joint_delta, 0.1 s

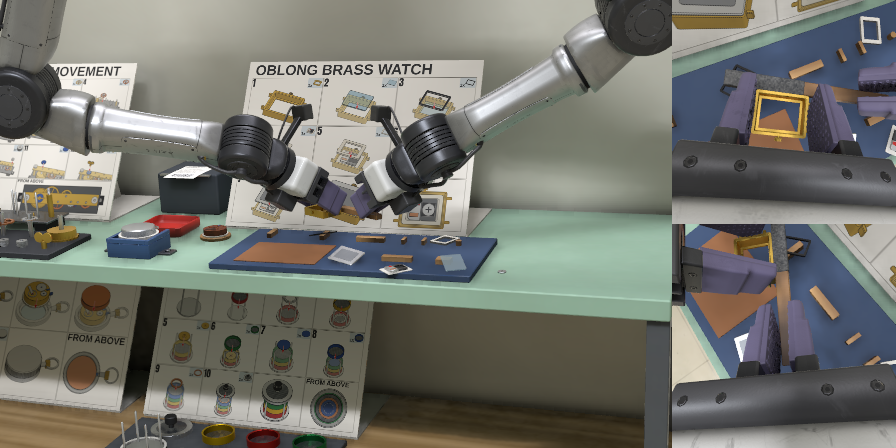R joints 37 39 -114 108 134 32 88, 262 -55 937, 40 71 -57, 88 -48 1, 11. L joints 1 28 -72 106 141 45 66, 282 20 937, 70 -41 -59, -51 -86 0, 45. Torso joints 614. Base. Camera -1285 -562 1331, 91 33 -25, 33 -94 -5

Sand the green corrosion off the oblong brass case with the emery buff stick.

R491516504506486490501489 L499497500498497499502490 B500500500
